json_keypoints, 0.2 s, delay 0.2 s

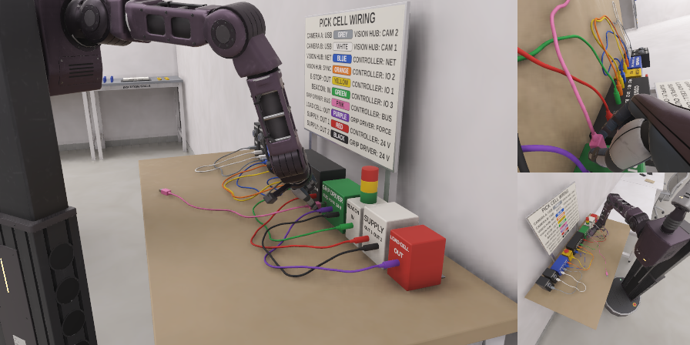R 256 -555 44, 43 -39 -81, 73 68 6, 5, tips 12 28 105, 13 52 106, 6 38 52, -8 36 47, -18 35 43. Base. Camera -616 -895 417, 84 46 -30, 48 -88 -2
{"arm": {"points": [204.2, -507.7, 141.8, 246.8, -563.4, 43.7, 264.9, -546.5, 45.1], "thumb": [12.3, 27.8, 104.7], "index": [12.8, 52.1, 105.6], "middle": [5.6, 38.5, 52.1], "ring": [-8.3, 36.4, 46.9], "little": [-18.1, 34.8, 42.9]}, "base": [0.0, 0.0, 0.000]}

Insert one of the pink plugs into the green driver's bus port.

{"arm": {"points": [209.1, -511.7, 142.7, 253.5, -565.8, 44.7, 268.1, -552.2, 45.8], "thumb": [13.7, 42.8, 99.7], "index": [14.8, 37.7, 100.5], "middle": [5.6, 38.5, 52.0], "ring": [-8.4, 36.2, 46.6], "little": [-17.7, 34.5, 43.2]}, "base": [0.1, -0.1, 0.000]}
